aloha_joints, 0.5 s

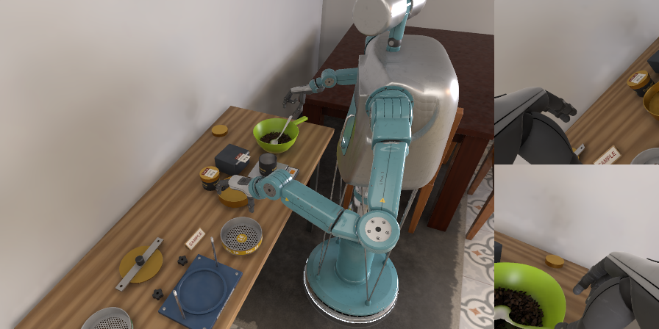R joints -31 42 14 115 42 -29 30, 375 -386 152, 32 34 -89, 93 -29 23, 28, tips 15 18 125, 15 79 126, 6 43 74. L joints -3 60 -4 119 50 -43 11, 452 329 248, 28 -10 -95, -90 32 -30, 96, tips 15 12 123, 21 -106 124, 4 -106 125. Torso joints 442. Base. Camera 189 1081 1076, 21 -73 -65, -97 -23 -6
[-0.053, 1.040, -0.063, 2.080, 0.878, -0.745, 0.183, 1.00, 0.015, 0.012, 0.123, 0.021, -0.106, 0.124, 0.004, -0.106, 0.125, -0.541, 0.729, 0.251, 2.010, 0.740, -0.513, 0.525, 0.29, 0.015, 0.018, 0.125, 0.015, 0.079, 0.126, 0.006, 0.043, 0.074, 0.442, 0.000, 0.000, 0.000]

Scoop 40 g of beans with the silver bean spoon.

[-0.054, 1.041, -0.062, 2.080, 0.878, -0.745, 0.183, 1.00, 0.015, 0.012, 0.123, 0.021, -0.106, 0.124, 0.004, -0.106, 0.125, -0.722, 0.979, 0.158, 1.871, 0.995, -0.037, 0.376, 0.10, 0.015, 0.030, 0.124, 0.016, 0.064, 0.125, 0.006, 0.043, 0.073, 0.442, 0.000, 0.000, 0.000]
